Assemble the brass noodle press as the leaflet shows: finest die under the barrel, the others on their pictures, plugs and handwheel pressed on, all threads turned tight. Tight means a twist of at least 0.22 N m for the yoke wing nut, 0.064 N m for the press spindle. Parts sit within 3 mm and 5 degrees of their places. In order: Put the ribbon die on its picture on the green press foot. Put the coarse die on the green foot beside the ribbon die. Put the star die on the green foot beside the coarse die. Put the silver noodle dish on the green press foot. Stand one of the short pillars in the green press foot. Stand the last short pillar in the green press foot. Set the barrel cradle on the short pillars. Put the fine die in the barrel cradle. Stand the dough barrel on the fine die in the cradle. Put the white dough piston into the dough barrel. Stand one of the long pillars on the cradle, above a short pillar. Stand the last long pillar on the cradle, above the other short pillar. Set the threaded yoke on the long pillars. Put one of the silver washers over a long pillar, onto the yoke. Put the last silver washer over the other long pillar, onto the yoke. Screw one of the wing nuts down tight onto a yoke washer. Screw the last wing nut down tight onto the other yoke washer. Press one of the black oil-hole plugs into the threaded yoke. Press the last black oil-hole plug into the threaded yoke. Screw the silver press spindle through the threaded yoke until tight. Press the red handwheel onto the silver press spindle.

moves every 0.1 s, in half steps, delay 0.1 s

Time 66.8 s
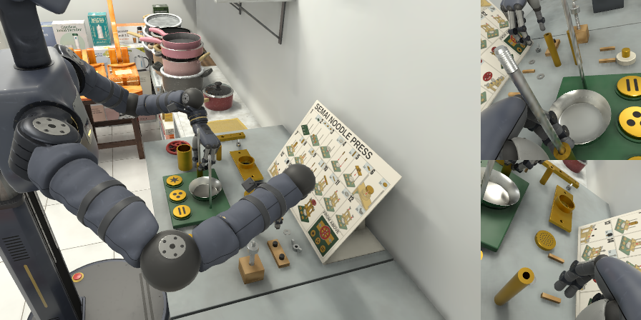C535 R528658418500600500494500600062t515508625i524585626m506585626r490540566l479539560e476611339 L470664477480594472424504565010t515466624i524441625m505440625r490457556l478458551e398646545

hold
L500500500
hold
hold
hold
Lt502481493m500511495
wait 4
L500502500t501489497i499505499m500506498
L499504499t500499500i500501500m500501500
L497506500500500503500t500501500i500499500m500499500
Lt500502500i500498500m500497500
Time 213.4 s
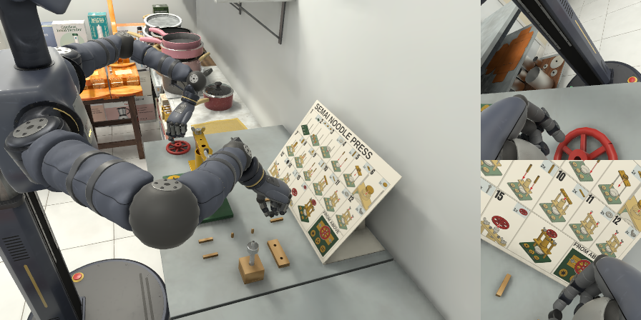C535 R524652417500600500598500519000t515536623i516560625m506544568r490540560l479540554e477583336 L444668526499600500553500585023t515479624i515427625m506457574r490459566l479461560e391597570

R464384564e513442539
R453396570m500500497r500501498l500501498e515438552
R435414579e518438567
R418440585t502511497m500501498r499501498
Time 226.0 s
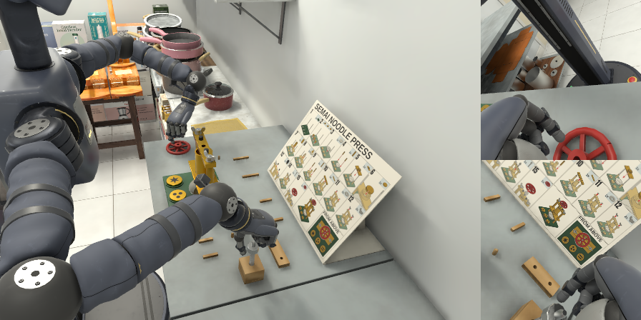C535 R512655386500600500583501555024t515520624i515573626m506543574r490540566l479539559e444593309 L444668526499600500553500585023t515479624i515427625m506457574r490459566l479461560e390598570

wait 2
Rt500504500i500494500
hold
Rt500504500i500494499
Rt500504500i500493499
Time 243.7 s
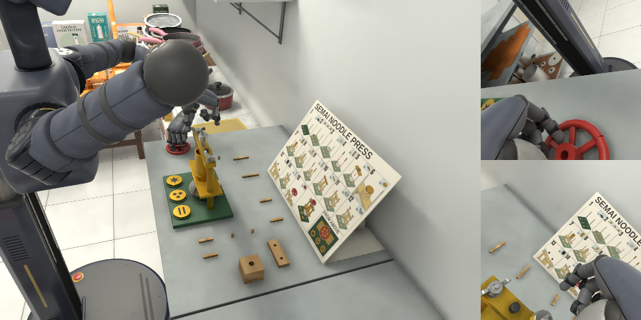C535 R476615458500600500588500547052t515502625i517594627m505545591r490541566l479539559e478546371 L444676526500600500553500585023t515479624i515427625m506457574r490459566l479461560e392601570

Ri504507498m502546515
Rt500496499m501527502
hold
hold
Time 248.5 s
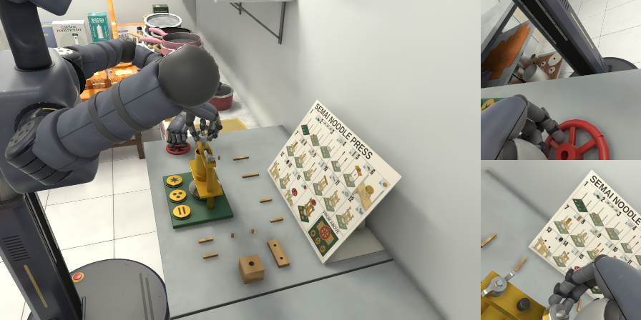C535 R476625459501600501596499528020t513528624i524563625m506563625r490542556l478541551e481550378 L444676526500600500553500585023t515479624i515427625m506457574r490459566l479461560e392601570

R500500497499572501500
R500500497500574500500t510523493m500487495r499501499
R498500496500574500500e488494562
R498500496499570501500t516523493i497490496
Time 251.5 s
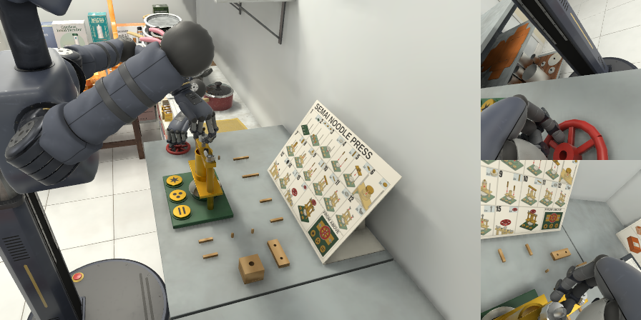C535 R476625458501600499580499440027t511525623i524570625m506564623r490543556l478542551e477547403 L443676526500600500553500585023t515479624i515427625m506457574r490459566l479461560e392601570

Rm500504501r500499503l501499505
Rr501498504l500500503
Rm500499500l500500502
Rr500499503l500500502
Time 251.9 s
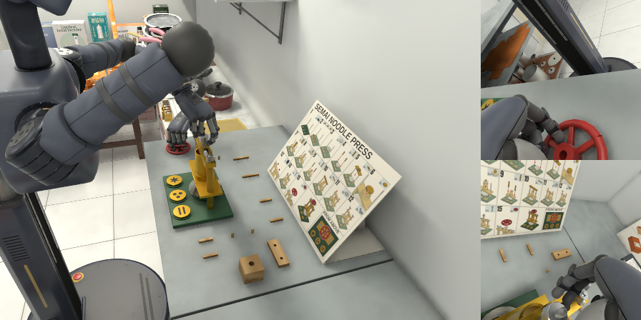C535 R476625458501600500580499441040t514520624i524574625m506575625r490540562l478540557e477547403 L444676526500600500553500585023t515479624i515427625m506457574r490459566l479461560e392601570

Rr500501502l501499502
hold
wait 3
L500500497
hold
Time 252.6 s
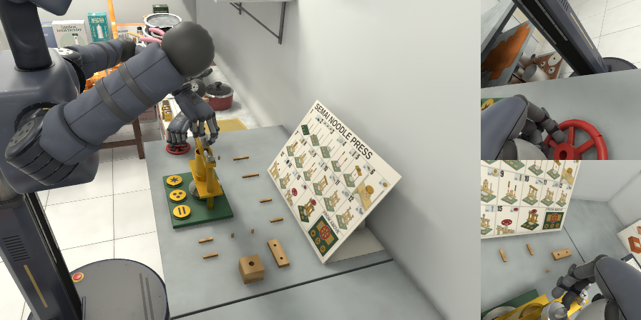C535 R476625458501600500580499441039t514520624i524574625m506574625r490540566l479539559e477547403 L444676526500600500553500585023t515479624i515427625m506457574r490459566l479461560e392601570

hold
Rt501498500i500502500m500502500 Lt500499500i500501500
Rt501490500i500510500m500510500 Lt500495500i500504500
Ri500510500
Rt500493500 Lt500496500i500505500
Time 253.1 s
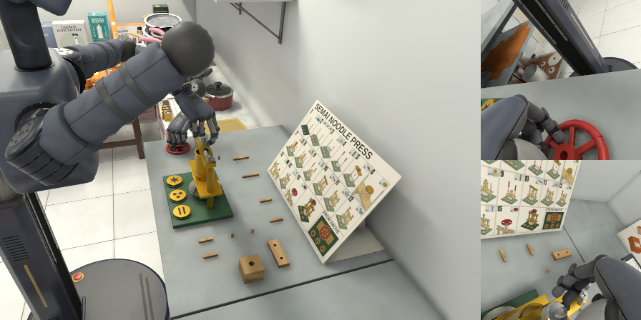C535 R476625458501600500580499441046t515517624i524577626m506578625r490540566l479539559e477547403 L444676526500600500553500585021t515478624i515428625m506457574r490459566l479461560e392601570

Lt500496500i500505500
Lt500496500i500505500
Lt500501500i500505500
Lt500494498i500506498
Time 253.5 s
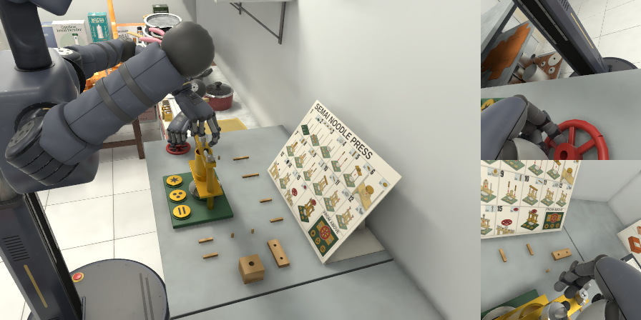C535 R476625458501600500580499441059t515510624i524584625m506584625r490540566l479539559e477547403 L444676526500600500553500585014t515475625i515434626m506457574r490459566l479461560e392601570

Lt501483495i502516495m500500497r500500498l500500498
Lt503472490i504524490r500500497l501500497
L500498500t503472490i505525490m500500497
R501480499 L503480494i505526490m500500497r500500497l501499497
R503452497501496501500 L508456488t502478493i501521492m500500497r500500497
R509450475501480501500 L517428472t504483495i493517493m500500497l500500498
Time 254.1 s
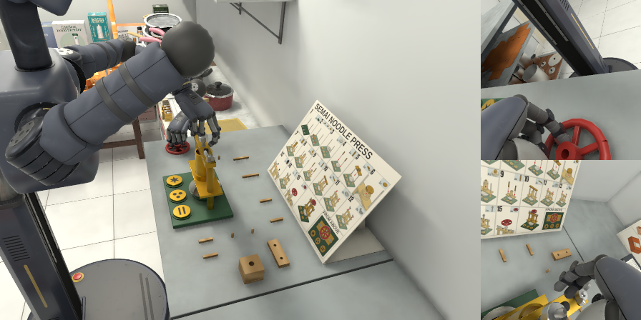C535 R476624458501600500581499441059t515510624i524584625m506584625r490540566l479539559e477546403 L444675525500600500553500585009t513471623i525436625m506456570r490460562l479460556e392601570

R518470447500462500500 L527408452t510487497i491515494m500500497r500500497l500500498
R524488428500448500500 L538396437t511483496i499518494m500500497l500500498e541460491
R527498422500444500500 L542390433t508479493i503520493m500500497r499499497l500499498
R524502422500442500500e499524357 L542388433500502500500t502475491i504522492m500500497l500499498
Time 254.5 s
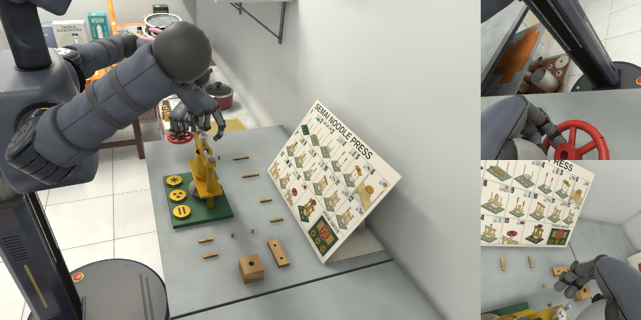C535 R479617451500600500590500457059t515510624i524584625m506584625r490540566l479539559e478544385 L448660519500600500553500585012t515472624i515435625m506456567r491460559l479460554e397595569

R523504424500442500500e489536350 L539388436t499473490i505525490m500499498
R520508424501442499500e476554350 L539390436t498474490i504526490r500499499l500499499
R520514424500442500500 L539390433499502501500m500499499l500499499
R519520425500442500500 L541396424r500499499
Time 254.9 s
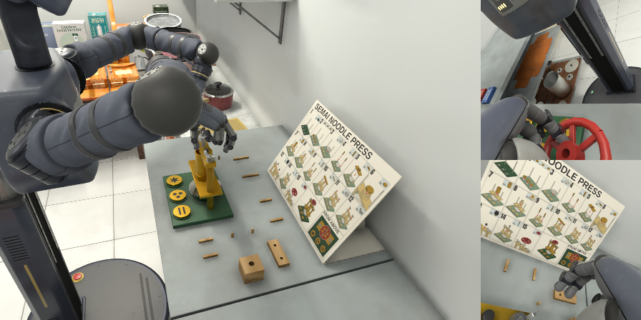C535 R485617433500600501600500505059t515510624i524584625m506584625r490540566l479539559e476552353 L458633503500600500554499584011t519471624i518435625m506456563r490459557l478459552e409585563

R519524425500442500500 L544408416e569452444
R516528428499442499500 L544430403500502500500e574456432
R516532428499444499500 L545454387e575464422
R515536430500442500500 L542478382e575480417
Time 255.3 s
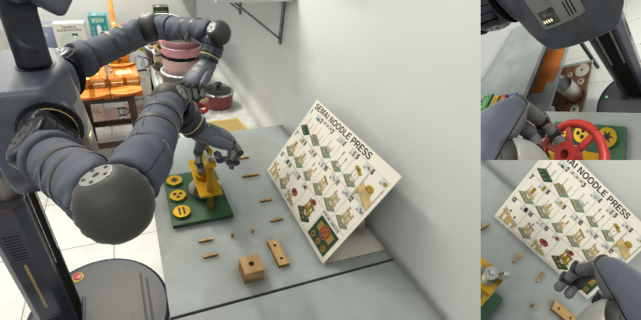C535 R489622417500600500589500546059t515510624i524584625m506584625r490540566l479539559e463572324 L467613485500600500555500583011t519471624i515435625m506455562r490458556l478458551e424575551

R516536428500442500500 L538492386500500500500t499475490i505527489r500499500e568490416
R515536430501442499500 L529508413e548498435
R513536431501442499500 L517520448e526506462
R512536433499444499500 L507518480e512508484
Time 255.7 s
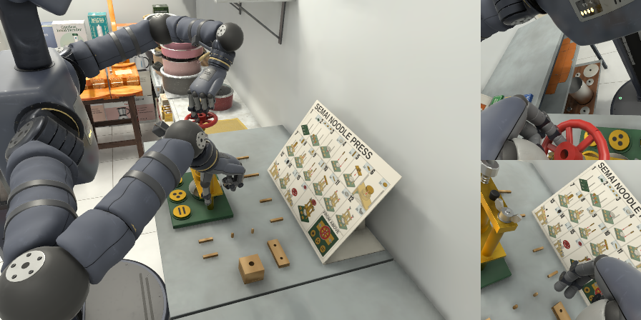C535 R492630402500600501562500579059t515510624i524584625m506584625r490540566l479539559e445590310 L476611461499600501556500583011t518471624i515435625m506455562r490457556l478458551e438572534

R512532438499446499500 L501508496
R510526450499456499500 Lt499475491
R508520461499468499500
R506512478500480500500
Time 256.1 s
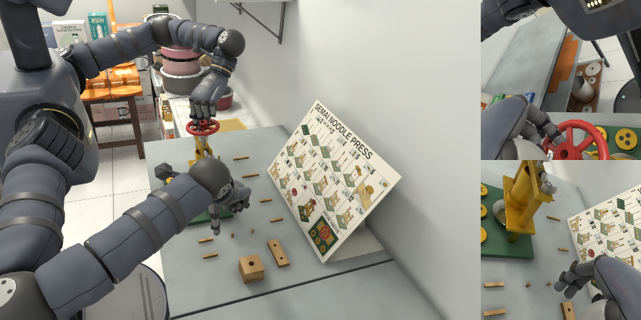C535 R495637389500600501529499596059t515510624i524584625m506584625r490540566l479539559e437597307 L476614458499600500556500583011t517471624i515435625m506455562r490457556l478458551e440573532

R501504493
hold
hold
hold
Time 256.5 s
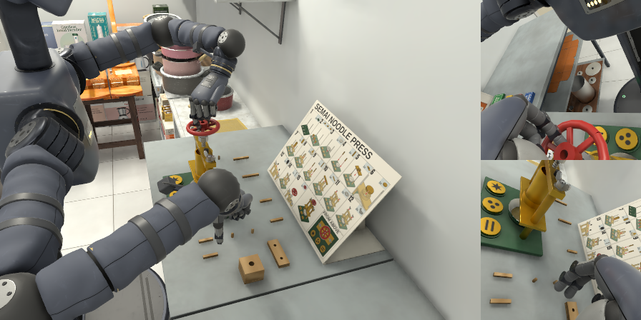C535 R495639386500600501520499598059t515510624i524584625m506584625r490540566l479539559e437597307 L476614458500600500556500583011t517471624i515435625m506455562r490457556l478458551e440573532

L500502500503502503500
L501506501505502507500t499475491
L501506501505500507500
L500506500505500507500
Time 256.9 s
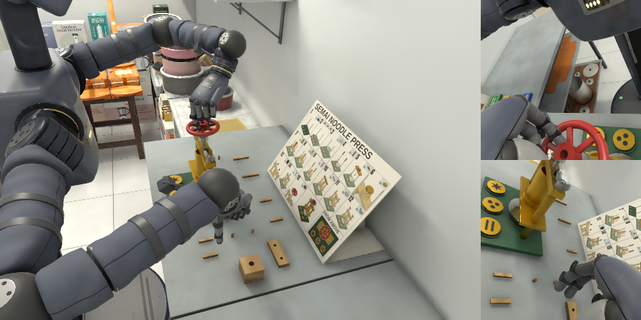C535 R495639386500600501520499598059t515510624i524584625m506584625r490540566l479539559e437597307 L476614459497600502556500583011t516471624i515435625m506455562r490457556l478458551e440574531

L500508500
L500508500
L500508500
L500508500
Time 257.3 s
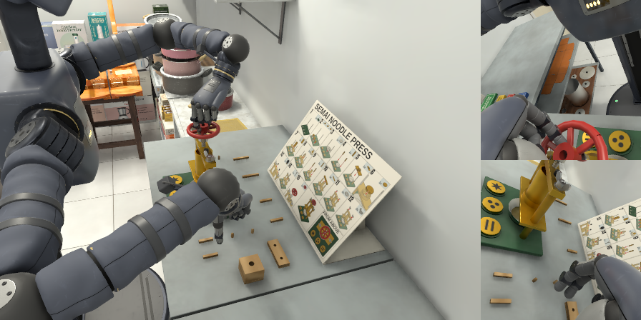C535 R495639386500600501520499598059t515510624i524584625m506584625r490540566l479539559e437597307 L477616459494600504556500583011t514471624i515435625m506455562r490457556l478458551e441575530

hold
hold
L500500500
hold
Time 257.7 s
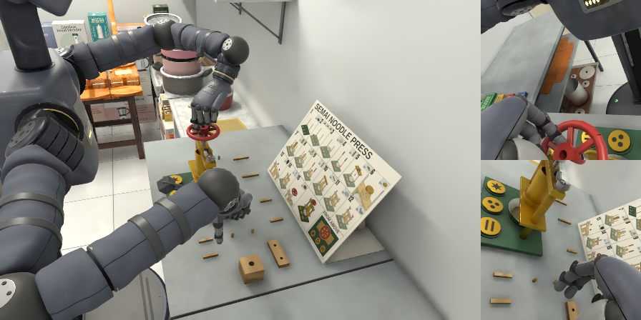C535 R495639386500600501520499598059t515510624i524584625m506584625r490540566l479539559e437597307 L477617459494600504556500583011t514471624i515435625m506455562r490457556l478458551e442575530

hold
L500504500
L500512500500498500500
L500518500
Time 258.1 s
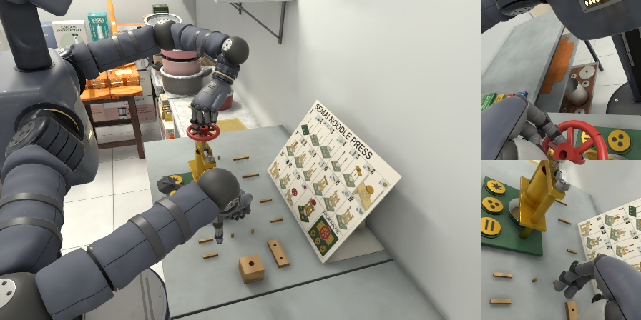C535 R495639386500600501520499598059t515510624i524584625m506584625r490540566l479539559e437597307 L476618459494600504556500583011t514471624i515435625m506455562r490457556l478458551e442575530

L500520500
L500522500e500508503
L501530501500500503500e500510503
L501532501t503473490i504526490
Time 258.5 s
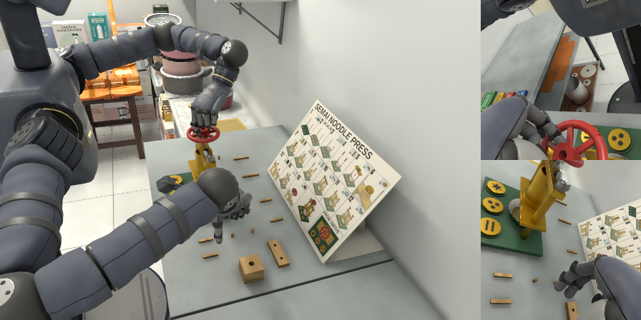C535 R495638386500600501520499598059t515510624i524584625m506584625r490540566l479539559e437597307 L476620458495600503555500583011t514472624i515435625m506455562r490457556l478458551e442576531

L501530501501500501500
hold
hold
L501518501
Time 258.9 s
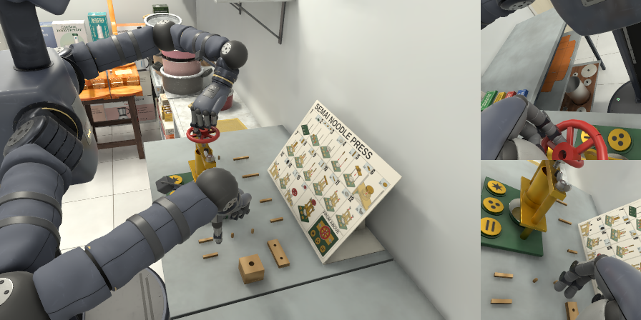C535 R495639386500600501520499598059t515510624i524584625m506584625r490540566l479539559e437596307 L476620458495600503555500584011t515472623i515436625m506455562r490457556l478458551e441576531

L501510501
L501502501
L501494501
L501494501
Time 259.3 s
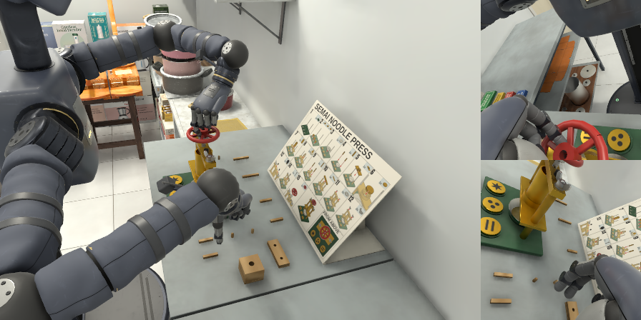C535 R495639386500600501520499598059t515510624i524584625m506584625r490540566l479539559e437597307 L476620458494600504555500583011t515472624i515435625m506455562r490457556l478458551e441576531

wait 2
Lt502487497i502514496
Lt501500500i500501500
Lt500501500i500499500
Lt499502500i500498500
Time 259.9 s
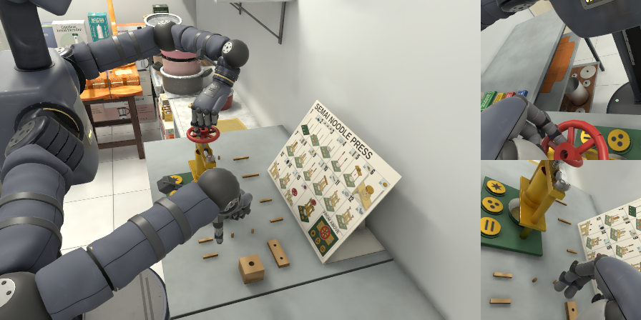C535 R495639386500600501520499598059t515510624i524584625m506584625r490540566l479539559e437596307 L477619459494600504555500583013t515472624i515434626m506455562r490457556l478458551e442576530

Lt499503500i500497500
Lt500508500i500493500m500501503r500501502l500501501
Lt500516500i500485500m500502507r500500504l501502505
Lt501515500m500502507r500501503l500501503
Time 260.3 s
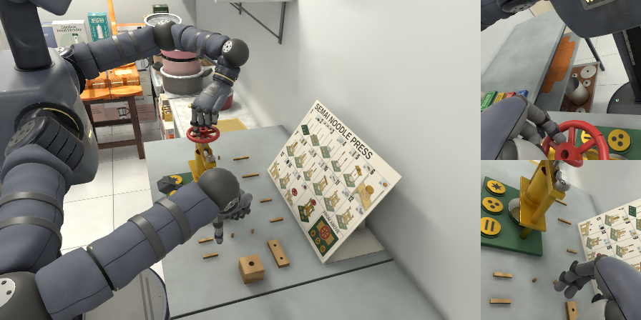C535 R495639386500600501520499598059t515510624i524584625m506584625r490540566l479539559e437596307 L477619459494600504555500583019t514476624i515429626m506455563r490457556l478458551e442576530

Lm500500506r500502506l501501505
Lm500499505r500502505l500501504
Lt500508501i499495500r500501505
Lt500509501i499494500r500500502l500500502
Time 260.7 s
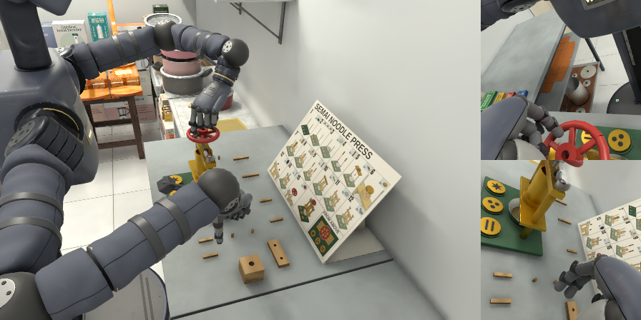C535 R495639386500600501520499598059t515510624i524584625m506584625r490540566l479539559e437596307 L477619458494600504555500583032t515485624i515420626m506457572r490460563l479460557e442576530

Lt500510500i499493499m500500501r500500502
Lt501511500i500492499r500500501l501500501
Lt501512500
Lt501513500i500491500
Lt501514500i500490500
Lt501515499
Lt501516499i500489500
Lt501517499i499488500
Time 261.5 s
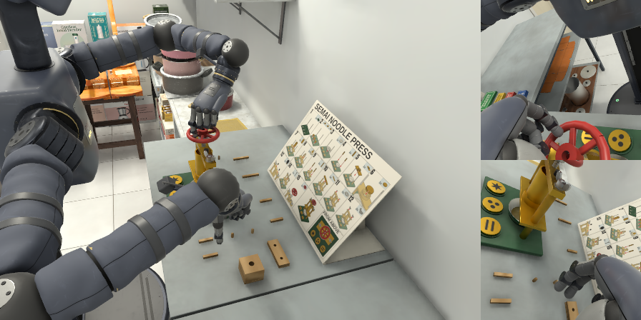C535 R495639386500600501520499598059t515510624i524584625m506584625r490540566l479539559e437596307 L477619458494600504555500583033t515486624i515419625m506456574r490460566l479461559e442576530

Lt501518500
Lt501518499i499487499
Lt501519499i499486499
Lt501520498i499485499
L499490504500498500500t501520498i499484499
L499466507500494500500t501521498
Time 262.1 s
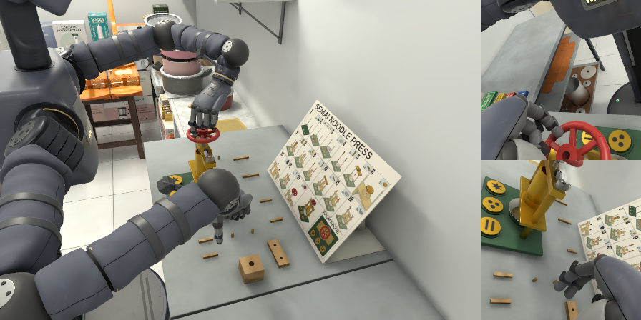C535 R495639386500600501520499598059t515510624i524584625m506584625r490540566l479539559e437596307 L477618458494600504555500583035t515488624i515419625m506456574r490460566l479461559e442576530

L490460529500480500500t501512499i500497500e472474534
L478466566500462497500t500486502i501518501m500500499r500500499l500500499e436472580
R499498501 L466482598500448497500t499492502i500506501m500500501r499500500l500501500e407484610
R499498504499500499500 L459496617498442496500t499493501i500504500m500500501r499500500e389498615
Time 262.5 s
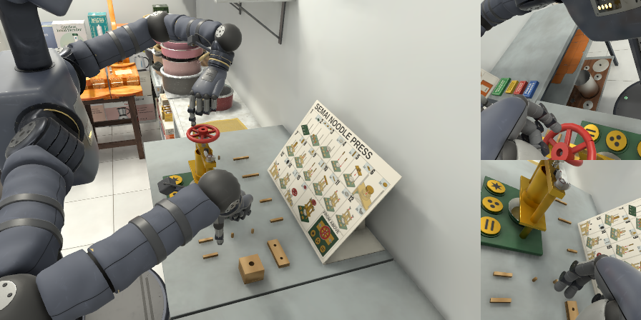C535 R496639385500600501520499598059t515510624i524584625m506584625r490540566l479539559e437597307 L475612465494600503542500591054t516503624i515412625m506456574r490460566l479461559e435571538

L458512618499440499500t500497500r500500501l500500501e374508607
R500500500 L457526614499438499500e365516594
R500500497 L456538606501438499500t500496500
L454550602503440497500t500498500i501503500
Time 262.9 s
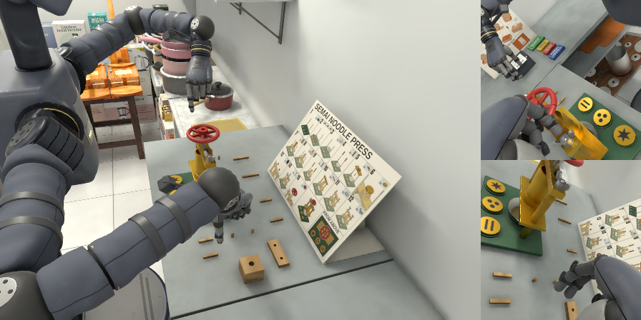C535 R495639386500600500520500598059t515510624i524584625m506584625r490540566l479539559e437597307 L465615493496600499493500600043t515494625i515416625m506456575r490460566l479461560e409573561

L454562599503440497500t500488500i501514499m500500497r500500498l500500498
L454566599501440499500t500498500i500499500m500500499r500500499l501500500
L457564593501442499500
L459560584503446497500m500500501r500500501l500500501
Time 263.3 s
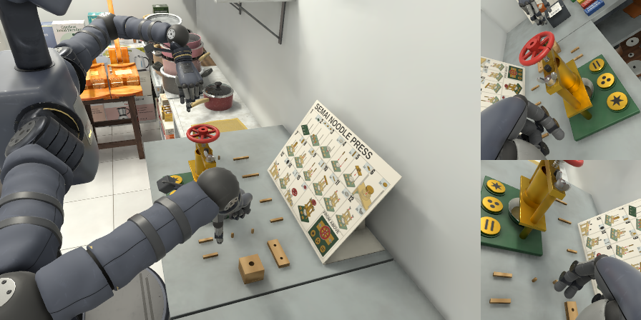C535 R495639386500600500520500598059t515510624i524584625m506584625r490540566l479539559e437597307 L455628514498600499450500586034t515488625i515421625m506456573r490460565l479461559e380581572

L467550570503456497500
L474536552501468499500
L485522532501480499500
hold
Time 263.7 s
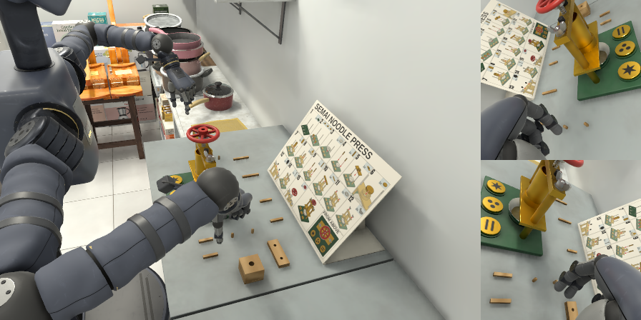C535 R495639386500600500520500598059t515510624i524584625m506584625r490540566l479539559e437596307 L448638527499600499426500568039t515490625i515416625m506456574r490460566l478461560e359588572

hold
hold
hold
hold
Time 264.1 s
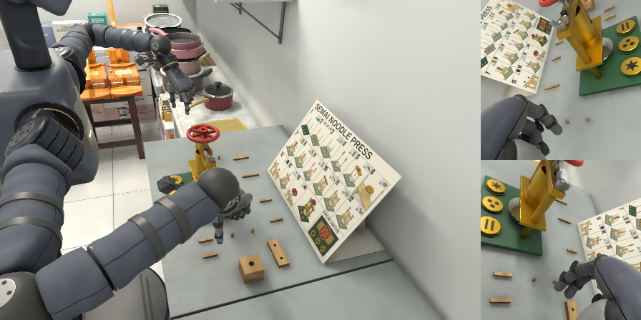C535 R495639386500600500520500598059t515510624i524584625m506584625r490540566l479539559e437596307 L448638528500600500425500566039t515490625i515416625m506456574r490460566l478461560e357589572

hold
hold
L500500500
hold
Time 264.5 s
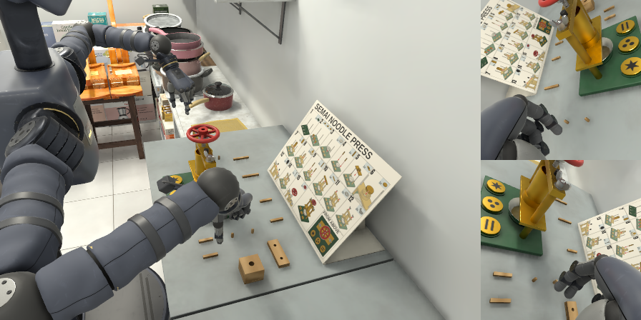C535 R495639386500600500520500598059t515510624i524584625m506584625r490540566l479539559e437596307 L448638528500600500425500567039t515490625i515416625m506456574r490460566l478461560e357589572

hold
hold
hold
hold
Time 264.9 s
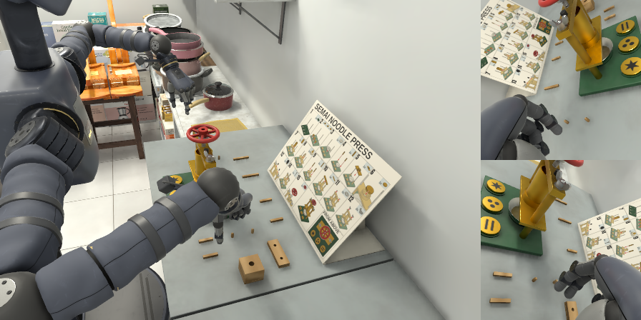C535 R495639386500600500520500598059t515510624i524584625m506584625r490540566l479539559e437596307 L448638528500600500425500567039t515490625i515416625m506456574r490460566l478461560e357589572

done
